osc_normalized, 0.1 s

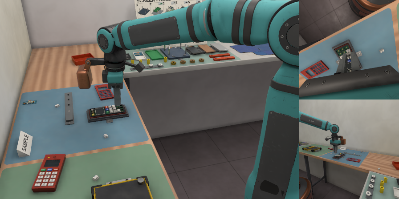R 534 -276 883, 0 1 -100, -24 97 1, 12. Camera 267 543 1372, 16 -86 -49, -98 -18 0

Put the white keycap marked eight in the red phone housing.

[0.008, -0.019, -0.022, 0.005, -0.001, 0.074, 0.83]
